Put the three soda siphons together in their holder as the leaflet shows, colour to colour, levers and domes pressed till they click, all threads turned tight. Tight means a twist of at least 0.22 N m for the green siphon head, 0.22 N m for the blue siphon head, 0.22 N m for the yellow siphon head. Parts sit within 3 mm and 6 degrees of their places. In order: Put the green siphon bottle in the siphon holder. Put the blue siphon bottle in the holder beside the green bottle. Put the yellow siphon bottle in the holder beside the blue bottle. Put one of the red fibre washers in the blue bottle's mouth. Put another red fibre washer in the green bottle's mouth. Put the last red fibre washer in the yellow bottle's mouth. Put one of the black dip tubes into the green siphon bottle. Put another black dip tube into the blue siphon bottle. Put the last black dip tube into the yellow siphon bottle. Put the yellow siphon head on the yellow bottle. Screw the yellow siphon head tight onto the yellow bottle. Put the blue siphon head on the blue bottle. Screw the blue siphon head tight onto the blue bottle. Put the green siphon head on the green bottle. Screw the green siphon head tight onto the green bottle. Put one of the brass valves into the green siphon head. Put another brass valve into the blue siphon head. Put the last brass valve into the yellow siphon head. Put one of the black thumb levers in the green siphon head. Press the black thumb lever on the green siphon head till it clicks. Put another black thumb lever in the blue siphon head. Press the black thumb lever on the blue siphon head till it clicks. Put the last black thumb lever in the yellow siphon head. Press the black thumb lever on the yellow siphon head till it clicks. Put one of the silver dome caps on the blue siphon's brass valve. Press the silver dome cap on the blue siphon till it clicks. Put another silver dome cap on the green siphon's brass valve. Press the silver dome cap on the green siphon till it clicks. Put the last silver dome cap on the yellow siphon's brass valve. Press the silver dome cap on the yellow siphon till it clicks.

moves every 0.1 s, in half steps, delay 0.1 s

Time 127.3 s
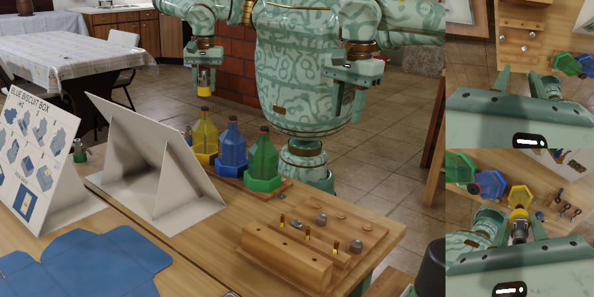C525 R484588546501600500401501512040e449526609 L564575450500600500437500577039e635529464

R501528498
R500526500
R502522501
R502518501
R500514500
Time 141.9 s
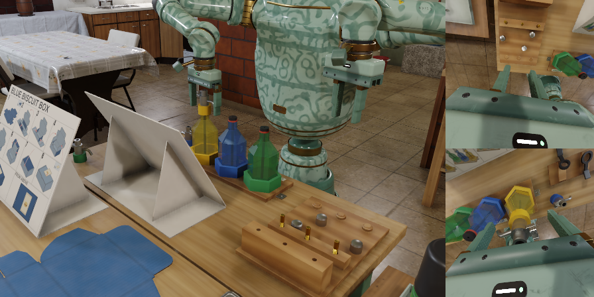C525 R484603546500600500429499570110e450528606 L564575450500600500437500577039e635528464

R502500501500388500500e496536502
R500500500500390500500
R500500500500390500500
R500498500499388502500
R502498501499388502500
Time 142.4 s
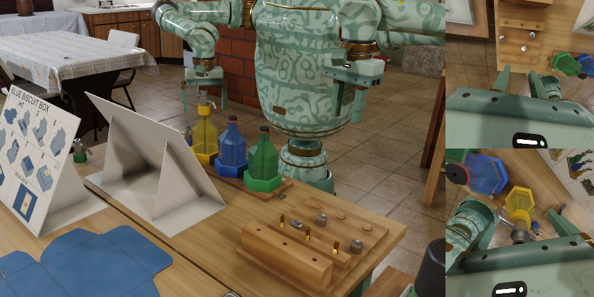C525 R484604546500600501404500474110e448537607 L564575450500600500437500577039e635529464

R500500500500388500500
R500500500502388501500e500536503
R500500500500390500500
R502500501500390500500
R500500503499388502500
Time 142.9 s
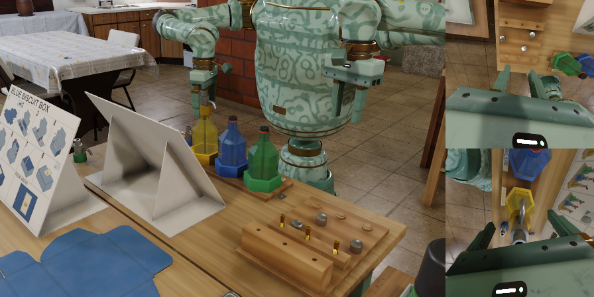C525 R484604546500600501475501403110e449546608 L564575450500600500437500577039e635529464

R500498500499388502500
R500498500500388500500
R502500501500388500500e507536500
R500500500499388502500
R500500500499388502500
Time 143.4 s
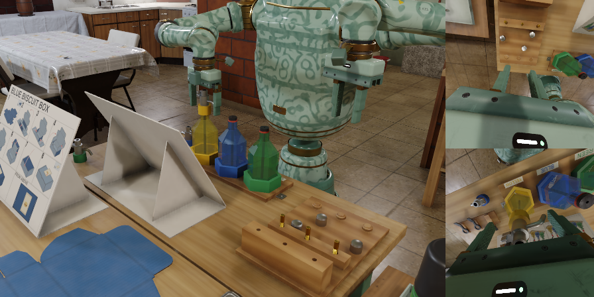C525 R484604546500600501572501430110e450554608 L564575450500600500437500577039e635529464

R499500502500388500500
R500500503500390500500e510536500
R502500501500390500500
R500500500500390500500
R500498500499388502500e514536495
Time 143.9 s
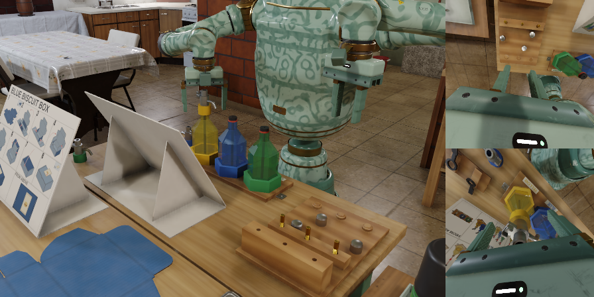C525 R484604546500600501596500527110e452563608 L564575450500600500437500577039e635529464

R502500501499390502500
R502500501500392500500
R500500500500426500500
R500500500500470500500
hold
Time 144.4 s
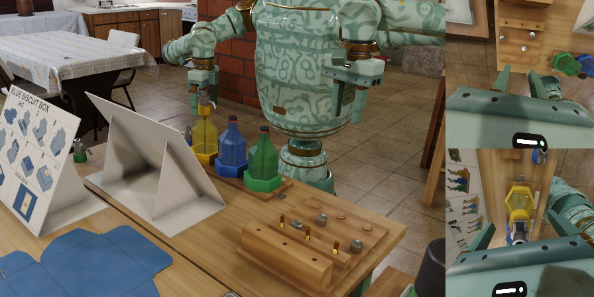C525 R484604546500600501543499590110e455571608 L564575450500600500437500577039e635529464

R499498502500502500460
R500500503500502500460
R502500501500500500460
R500500500500500500460
R500498500500500500460
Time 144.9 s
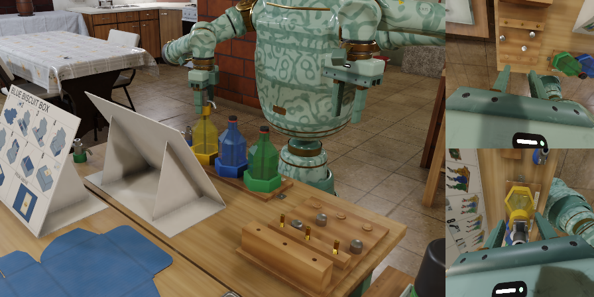C525 R484604546500600501543499590047e455571608 L564575450500600500437500577039e635529464

R500498500500500500490
R500498500499504502490
R502498501500536500490
R500498500500576500500e492480501
R500498500500598500500
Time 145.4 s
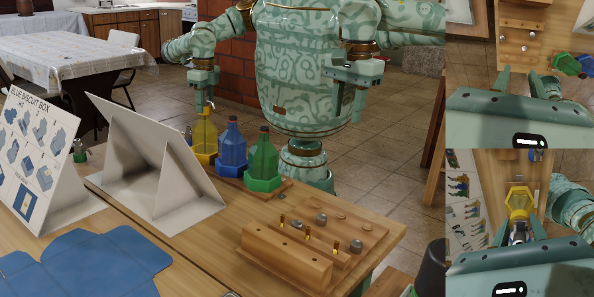C525 R484604546500600501559499581040e455570608 L564575450500600500437500577039e635529464

R502498501500604500500
R502500501502606501500
R500500500500604500500e490470500
R500500500500604500500
R500500500501604498500
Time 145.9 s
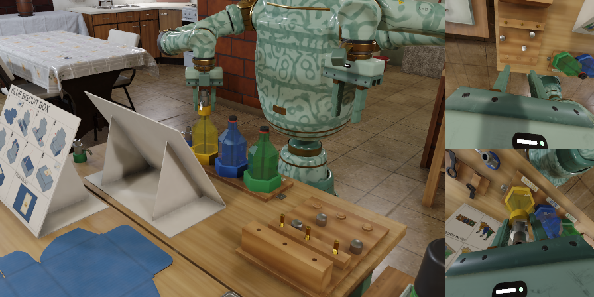C525 R484604546500600500600500497040e452562608 L564575450500600500437500577039e635529464

R500500500501606498500
R502500501500604500500e494474501
R502500501500604500500
R500500500501604498500
R500500500500604497500
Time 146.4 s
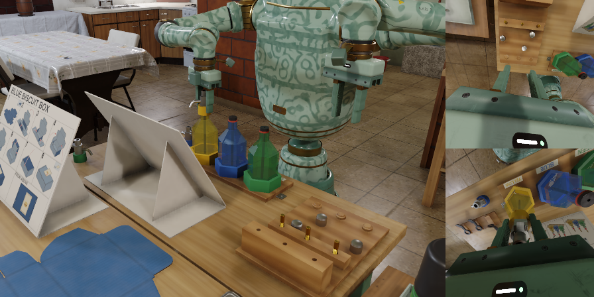C525 R484604546499600501553501415040e450553608 L564575450500600500437500577039e635529464

R500500500498604499500
R500500500500606500500e496476499
R500500500498604499500
R502500501498606499500
R502500501498604499500
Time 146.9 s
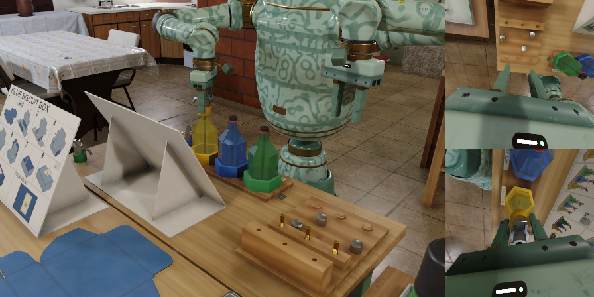C525 R484604546500600501459501409040e448546608 L564575450500600500437500577039e635529464

R502500501500604500500
R500500500500604500500
R502500501500606500500
R502500501500604500500e501478498
R502500501500604500500
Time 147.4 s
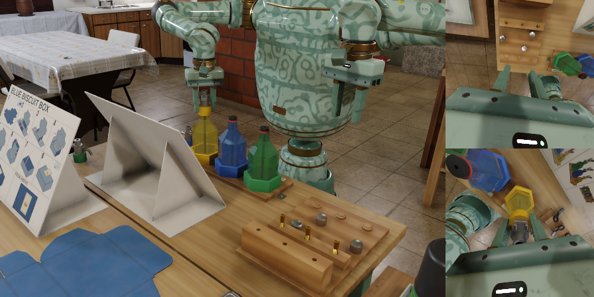C525 R484604546500600501403500474040e448537607 L564575450500600500437500577039e635529464

R502500501500606500500
R502500501500606500500
R502500501500604500500
R502500501499606502500
R502500501499606502500e505478494
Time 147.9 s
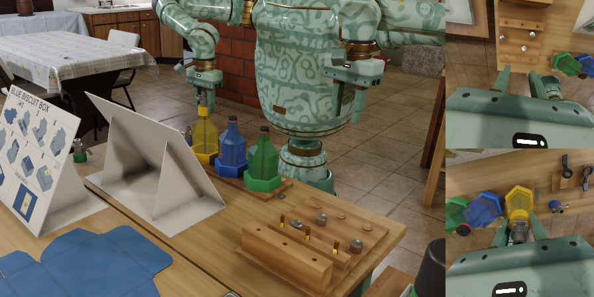C525 R484604546500600501432499573040e449530605 L564575450500600500437500577039e635529464

R502500501500604500500
R502500501500604500500
R502500501500606500500
R502500501500602500500
R502500501500568500500
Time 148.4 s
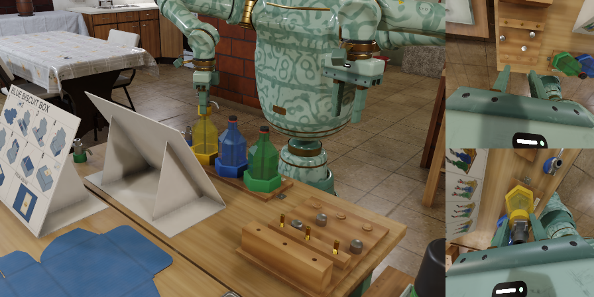C525 R483604546500600501522499597040e451522604 L564575450500600500437500577039e635529464

R502500501500530500500
hold
hold
R502500501500498500540
R502500501500498500540
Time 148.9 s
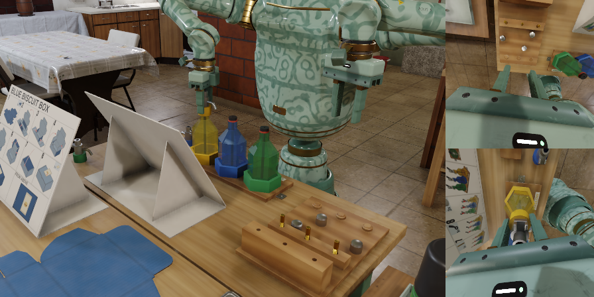C525 R484604546500600500543500590043e452519603 L564575450500600500437500577039e635529464

R502500501500500500540
R500500500500500500530
hold
hold
R502498501500498500500
R502498501500464500500
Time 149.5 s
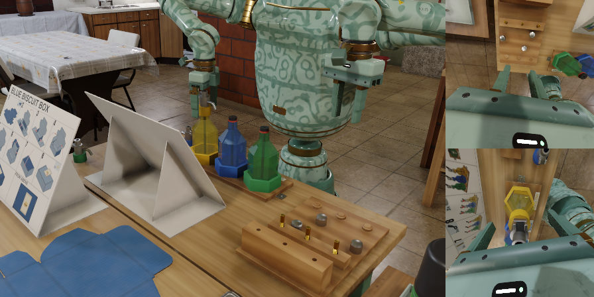C525 R484604546500600501543499590110e452520603 L564575450500600500437500577039e635529464

R500500500500420500500
R500500500500394500500
R499498502500390500500
R499498502500390500500
R500500500500390500500
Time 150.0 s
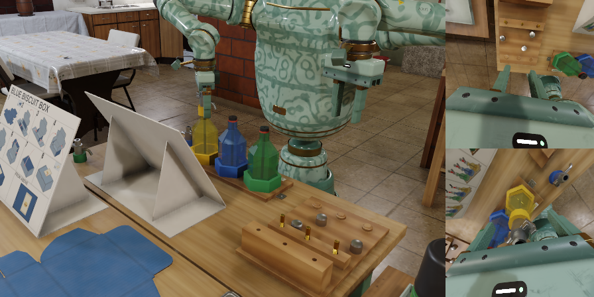C525 R484604546500600501474499597110e450525605 L564575450500600500437500577039e635529464

R500500500499390502500
R500500500499390502500
R502500501500390500500
R502500501500392500500
R500498500500392500500e497534508
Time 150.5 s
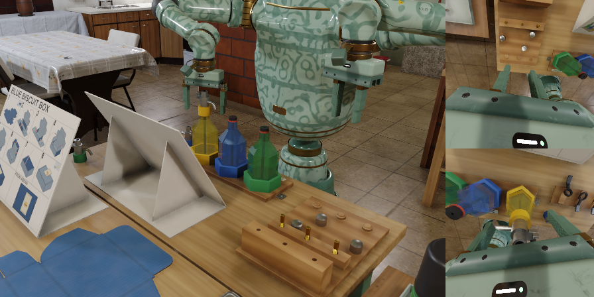C525 R484604546500600500404500527110e449533606 L564575450500600500437500577039e635529464

R500498500502390501500
R502500501502390501500
R502502501500390500500
R499500502500392500500
R499498502499390502500
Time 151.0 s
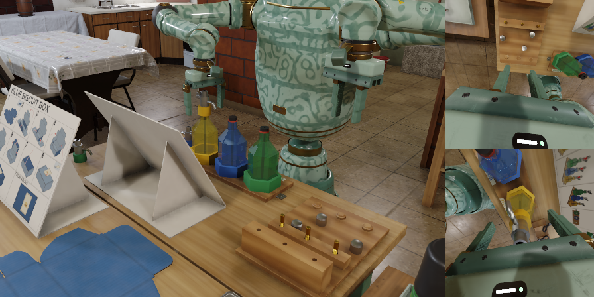C525 R484604546500600501426501432110e448541607 L564575450500600500437500577039e635529464

R500498500499390502500e502536504
R500500500500390500500
R500500500500390500500
R502500501500392500500
R502500501500390500500
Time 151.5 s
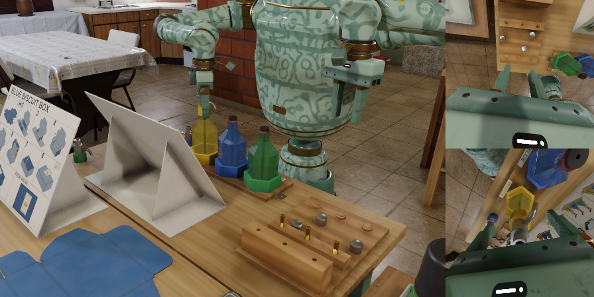C525 R483604546500600501520501402110e449550608 L564575450500600500437500577039e635528464

R500498500500390500500
R500498500500392500500e507534500
R502500501499390502500
R502500501499390502500
R500500500500392500500
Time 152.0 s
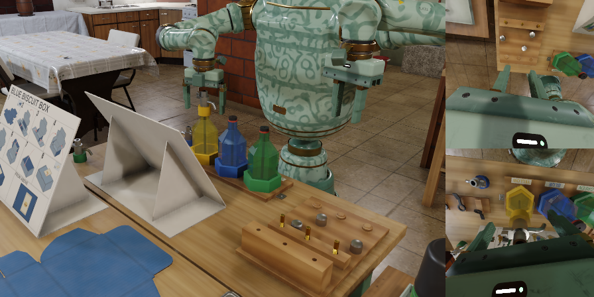C525 R484604546500600501594501467110e451558608 L564575450500600500437500577039e635528464

R500500500500390500500
R500500500500394500500e511536498
R502500501500428500500
R502500501500470500500
hold
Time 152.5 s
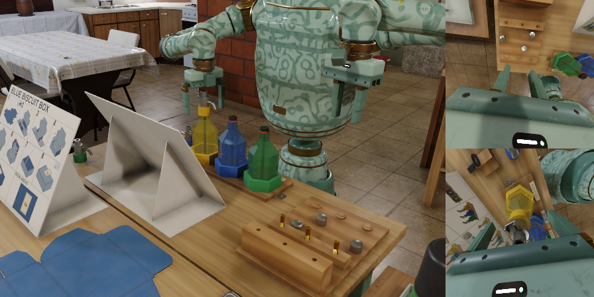C525 R484604546500600501583500555110e453566608 L564575450500600500437500577039e635529464

R499500502500502500460
R499500502500502500460
R500500500500500500460
R502498501500500500460
R502498501500500500460
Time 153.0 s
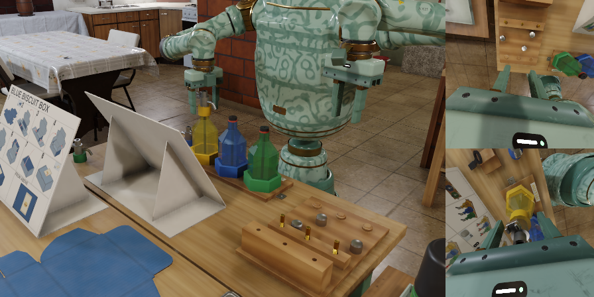C525 R484604546500600501582500557070e453566608 L564575450500600500437500577039e635529464

R500498500500500500460
R500500500500504500500
R500500500500534500500
R500500500500574500500
R500500500500596500500
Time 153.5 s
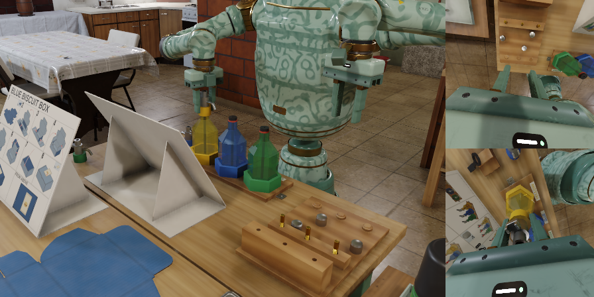C525 R484604546500600501588500548040e453565608 L564575450500600500437500577039e635529464

R500500500500602500500e492472501
R500500500502602501500
R502500501500600500500
R502500501500602500500
R500500500501602498500e494474498
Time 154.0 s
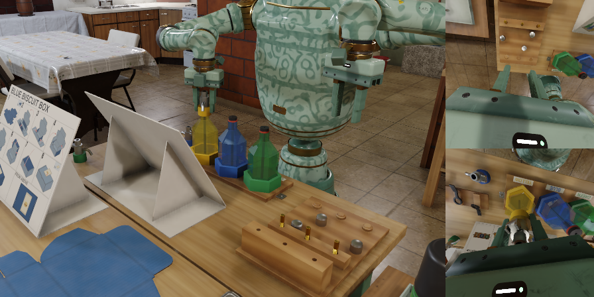C525 R484604546500600500591500459040e450557609 L564575450500600500437500577039e635529464

R502500501501602498500
R502500501501600498500
R500500500501600498500
R502500501501600498500e497478498
R502500501500602500500
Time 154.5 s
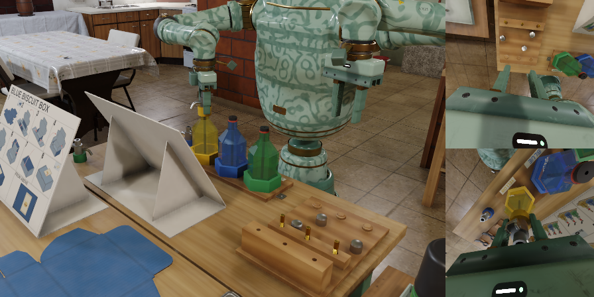C525 R484605546499600501529501404040e449549608 L564575450500600500437500577039e635529464

R502500501500602500500
R502500501498602499500
R502500501498600499500
R502500501500602500500
R502500501500602500500
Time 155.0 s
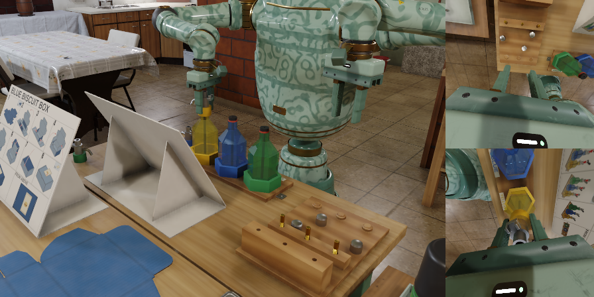C525 R484605546499600501432500427040e448542607 L564575450500600500437500577039e635529464

R502500501498602499500e501480498
R502500501498598499500
R502500501500574500500
R502500501500542500500
R502500501500524500500
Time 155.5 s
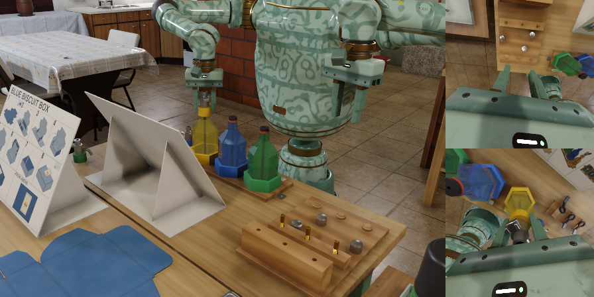C525 R484605546499600501400499505040e449535606 L564575450500600500437500577039e635529464

R502500501500520500500
R502500501500520500500
R502498501500498500500
hold
hold
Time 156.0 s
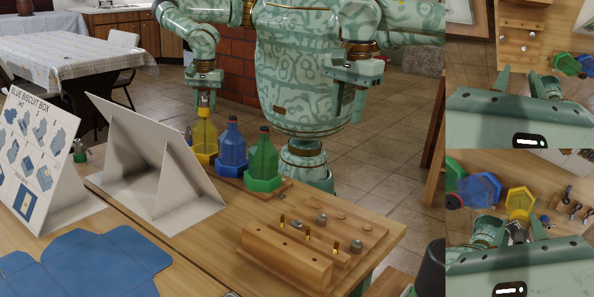C525 R484605546499600501402499519040e449534606 L564575450500600500437500577039e635529464

hold
hold
R500498500500496500500
R500498500500492500500
R502498501500488500500
R502498501500488500500
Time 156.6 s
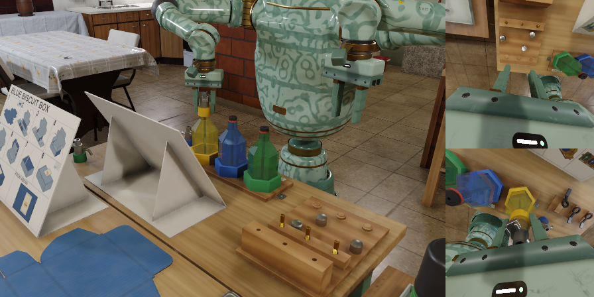C525 R484605546500600501401499514040e449535606 L564575450500600500437500577039e635529464

R502498501500486500500
R502498501500484500500
R502498501500484500500
R502498501500482500500
R502498501500480500500
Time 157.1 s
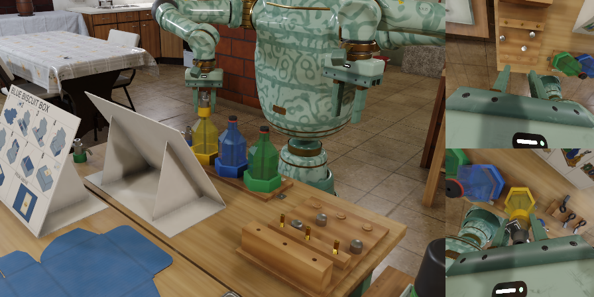C525 R484605546500600501400500501040e449535606 L564575450500600500437500577039e635529464

R502498501500474500500
R502498501500458500500
R502498501500444500500
R502498501500462500500
R502498501500486500500
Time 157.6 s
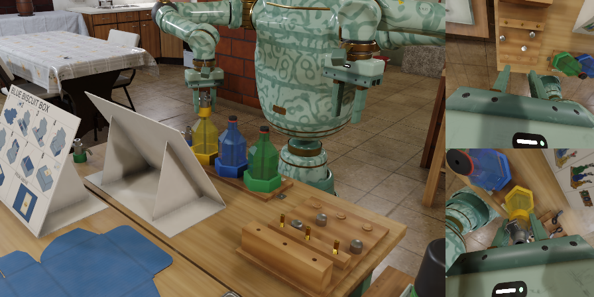C525 R484605546500600501406500465040e448538607 L564575450500600500437500577039e635529464

hold
hold
R502498501500500500525
hold
hold
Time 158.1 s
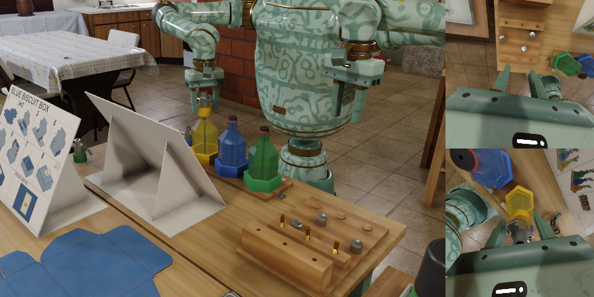C525 R484605546500600501407500463058e448538607 L564575450500600500437500577039e635529464

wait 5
R497500500
R497500500500500500460
R500500500500500500460
R500498500500500500460
R500498500500500500490
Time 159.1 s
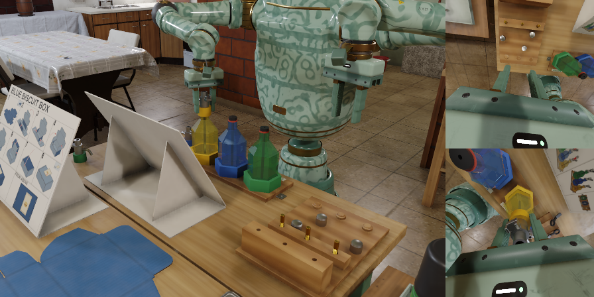C525 R483605546500600501407500463040e448538607 L564575450500600500437500577039e635529464

R500498500500500500490
R500498500499500502490
hold
hold
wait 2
R500498500500458500500
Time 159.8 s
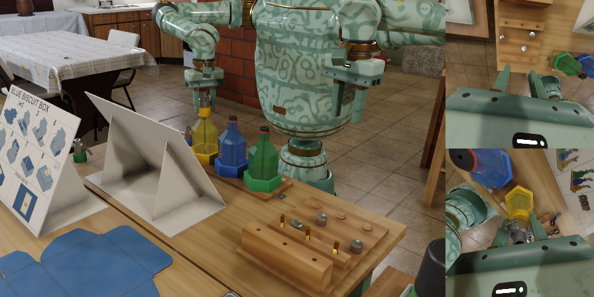C525 R484605546500600501407500463040e448538607 L564575450500600500437500577039e635529464

R500498500500414500500
R500498500500396500500
R499498502500396500500
R499498502500396500500e502534504
R500498500499396502500
